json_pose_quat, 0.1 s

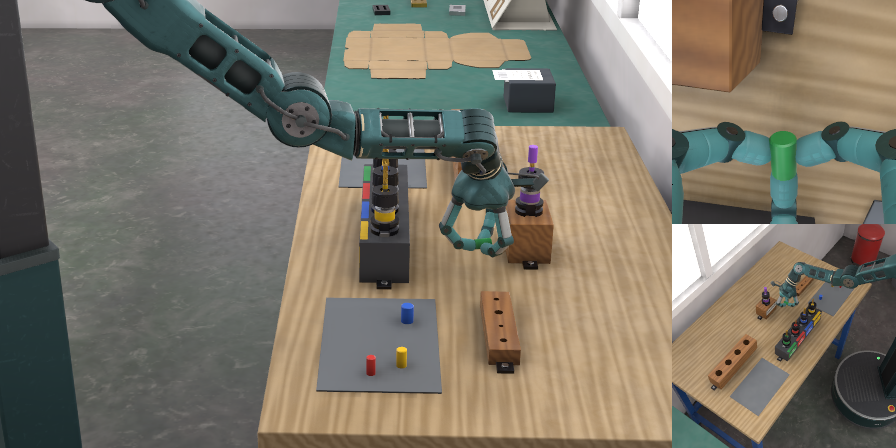R 602 -195 38, 2 5 -100, -87 -49 -4, 14, tips 0 -17 136, 13 8 135, -12 7 136. Base. Camera -518 -1400 849, 52 74 -42, 82 -57 -1
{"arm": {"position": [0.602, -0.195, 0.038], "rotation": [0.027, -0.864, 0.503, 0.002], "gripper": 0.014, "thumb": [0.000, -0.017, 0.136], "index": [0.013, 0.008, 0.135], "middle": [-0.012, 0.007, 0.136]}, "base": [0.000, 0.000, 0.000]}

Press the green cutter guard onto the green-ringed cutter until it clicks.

{"arm": {"position": [0.593, -0.198, 0.033], "rotation": [0.022, -0.824, 0.566, -0.001], "gripper": 0.000, "thumb": [0.000, -0.011, 0.133], "index": [0.007, 0.004, 0.131], "middle": [-0.006, 0.004, 0.131]}}
